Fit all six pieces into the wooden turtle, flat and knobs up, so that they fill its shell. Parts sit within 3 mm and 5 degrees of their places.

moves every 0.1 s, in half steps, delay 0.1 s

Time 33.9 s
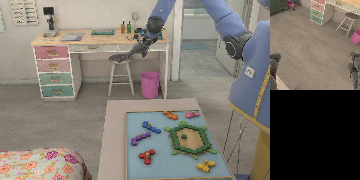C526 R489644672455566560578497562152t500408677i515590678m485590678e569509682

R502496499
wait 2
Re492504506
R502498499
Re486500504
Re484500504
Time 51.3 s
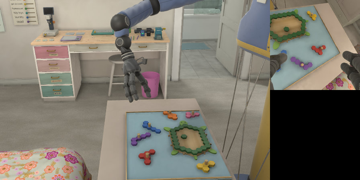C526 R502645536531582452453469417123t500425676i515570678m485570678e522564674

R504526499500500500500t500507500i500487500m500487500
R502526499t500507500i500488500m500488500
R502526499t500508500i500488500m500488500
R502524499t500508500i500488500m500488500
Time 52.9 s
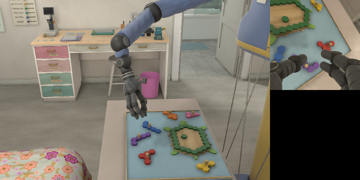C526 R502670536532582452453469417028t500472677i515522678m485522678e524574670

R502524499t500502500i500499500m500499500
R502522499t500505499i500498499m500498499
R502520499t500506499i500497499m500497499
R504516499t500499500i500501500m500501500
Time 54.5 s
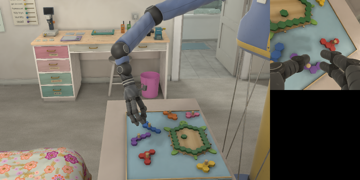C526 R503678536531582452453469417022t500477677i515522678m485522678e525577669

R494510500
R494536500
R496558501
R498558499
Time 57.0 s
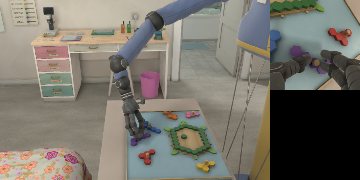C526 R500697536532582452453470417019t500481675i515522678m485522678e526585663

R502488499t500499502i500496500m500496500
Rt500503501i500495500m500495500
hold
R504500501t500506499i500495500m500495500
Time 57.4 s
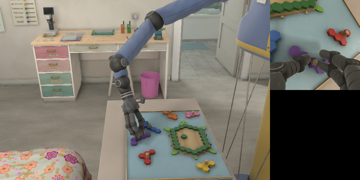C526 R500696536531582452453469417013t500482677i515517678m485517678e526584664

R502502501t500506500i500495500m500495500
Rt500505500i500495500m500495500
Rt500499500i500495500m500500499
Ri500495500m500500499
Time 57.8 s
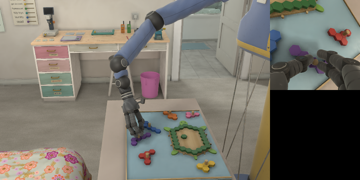C526 R500696536531582452453469417007t500485677i515512678m485516679e526584664

Ri500495500
Rt500504499i500500499m500498500
Rt500507498i500499499m500495499
Rt500508497i500499498m500494498
R502498499t500505498i500498499
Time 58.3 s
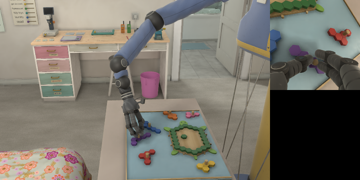C526 R500696536531582452453469417004t500486676i515509677m485516678e526584664

Rm500493498
Re487482494
Re477466493
Re475460493
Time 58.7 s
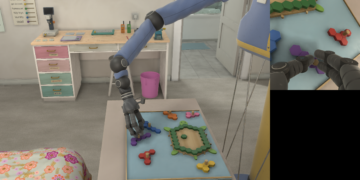C526 R500696536531582452453469417002t500487676i515507676m485516678e524581663

Re476460491
Re476460489
Re477460487
Re479462487
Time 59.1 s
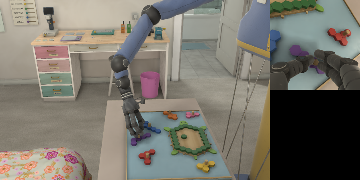C526 R500696536531582452453469417002t500487676i515507676m485516679e519572662

Re477462485
Re478462483
Re479462481
Re479462479
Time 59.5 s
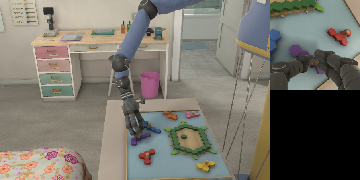C526 R500696536531582452453469417002t500487676i515507676m485516679e515564659

Re481466480
Re480462477
R502498501e480462475
Re481464473
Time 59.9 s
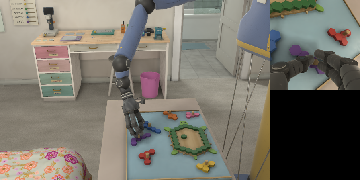C526 R500696536531582452453469417002t500487676i515507676m485516679e511555655

Rt500503499m500492497e483466474
R502492499e485470479
R502480499e492478491
R507464498500506500500e502482515
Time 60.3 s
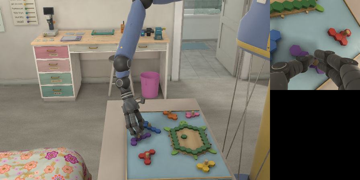C526 R500696536531582452453469417002t500487676i515507676m485515678e508548652

R515450498500514500500e509482538
R526450495500526500500t500503499m500500501e519494556
R538464491498540499500i500499500m500501500e528510567
R551482490498552501500t500501502i500500502m500499502e535524571
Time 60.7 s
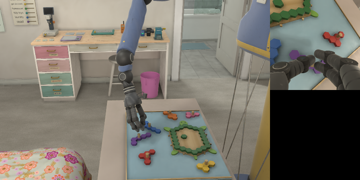C526 R504687535525582448442469424000t500491675i515507676m485509677e511546662

R555492489498558501500
R560496489498560501500t500501501m500498501
R562498489498558501500i500499500m500499500
R561498493498554501500t500504498i500496498m500497498e527540529
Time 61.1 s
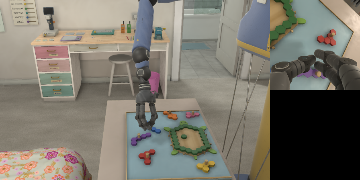C526 R516685533498581442415468458000t500491676i515507678m485508678e519554674

R539498497498532501500t500505498i500495498m500496498e516524515
R515500498499512502500
Rt500501500i500498500m500500501
hold
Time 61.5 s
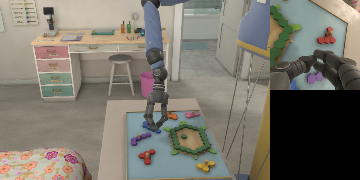C526 R520686532489581442410467471000t500493676i515506678m485507677e521557675

hold
Ri500499499
hold
hold
Rm500499499
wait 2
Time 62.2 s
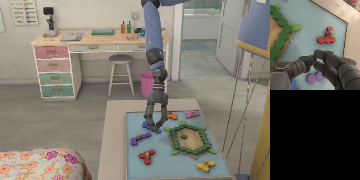C526 R520686532489581442410467471000t500492676i515506678m485507678e521557675

hold
Rt500502500m500499500
hold
hold
Rt500501500i500499500m500499500
hold
hold
Rt500500499
hold
hold
Rt500502499
Rm500499499
hold
hold
Ri500498499m500499500
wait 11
Ri500499500
R500496500500498500500t500497500i500504500m500503500
R494494500500490500500t500489500i500511500m500510500
R482494503500480500500t500485500i500515500m500514500
R467496505502466501500m500512500
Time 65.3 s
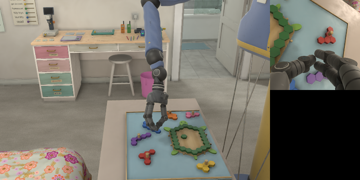C526 R519685533492581442411467467004t500486676i515512678m485512678e520556675

R458498506502454499500e478466477
R452500507502448499500e470460462
R450504508502446499500e467468449
R452508508502446499500e465476435
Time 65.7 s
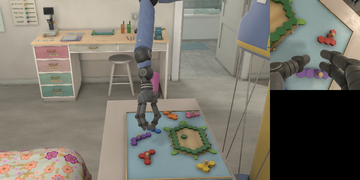C526 R510686534511581443427468440022t500477676i515521678m485521678e515549668

R454512507502450499500e465478429
R463512506502460501500e470486433
R476512503502472501500e479494446
R489508501502484501500
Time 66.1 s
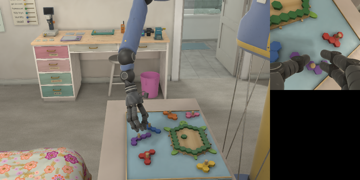C526 R501689536530582451451469419022t500477676i515522678m485522678e509545656

R498504499
hold
hold
hold
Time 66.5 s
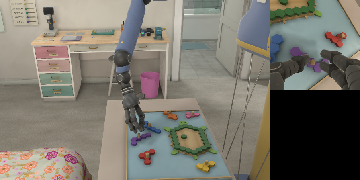C526 R501690536531582452453469417022t500477676i515522678m485522678e508545654

R502504499
R502512499
R502518499
R502520499t500503500i500496500m500497500
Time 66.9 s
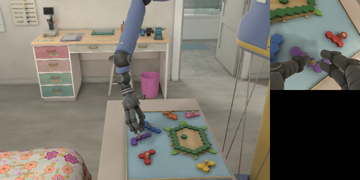C526 R501692536531582452453469417022t500477676i515522678m485522678e508547653

R502518499t500504500i500495500m500496500
R502516499i500495500m500496500
R502510499t500504500i500495500m500496500
R502504499t500504500i500495500m500496500
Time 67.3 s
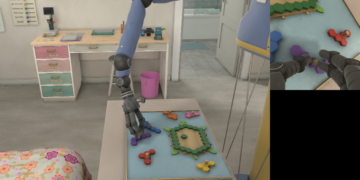C526 R501696536531582452453469417013t500481676i515516678m485517678e508550652

R501500498i500495500m500496500
Rt500504501i500495500m500496500
R502498499t500499501i500495500m500501500
Rt500498500i500495500
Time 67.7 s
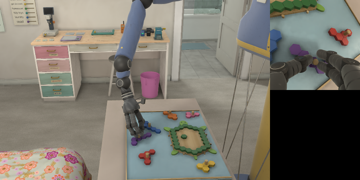C526 R501697536531582452453469417006t500485677i515511678m485516678e508550652

Rt500502499i500499499m500496499
Rt500505498i500498498m500494498
Rt500503499i500501499m500496499
hold
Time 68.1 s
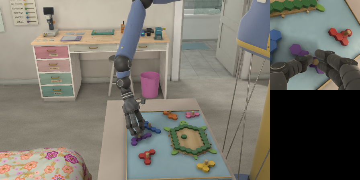C526 R501697536531582452453469417004t500485676i515508677m485515678e508550652

Re496498493
Re493488488
Re489482480
Re488478476
